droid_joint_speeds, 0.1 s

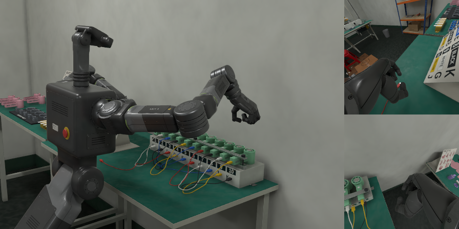R joints 124 76 -102 105 -105 87 -98, 472 -429 324, 14 26 -96, 65 -75 -10, 11, tips 17 29 107, 18 66 107, 6 44 74, -10 40 66, -22 39 59. L joints 106 47 -123 126 -86 107 48, 301 317 122, 24 30 -93, 81 -59 2, 11, tips 17 -29 107, 18 -65 107, 6 -43 74, -10 -40 66, -21 -39 60. Torso joints 297. Base. Camera -777 -1542 776, 61 76 -25, 78 -62 1

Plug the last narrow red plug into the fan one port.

[0.00, 0.00, 0.00, 0.00, 0.00, 0.00, 0.00, 0.88, 0.000, 0.000, 0.000, 0.000, 0.000, 0.000, 0.000, 0.000, 0.000, 0.000, 0.000, 0.000, 0.000, 0.000, 0.000, -0.46, -0.17, 0.03, -0.27, 0.35, -0.36, 0.96, 0.89, 0.000, 0.000, 0.000, 0.000, 0.000, 0.000, 0.000, 0.000, 0.000, 0.000, 0.000, 0.000, 0.000, 0.000, 0.000, 0.000, 0.000, 0.000, 0.00]
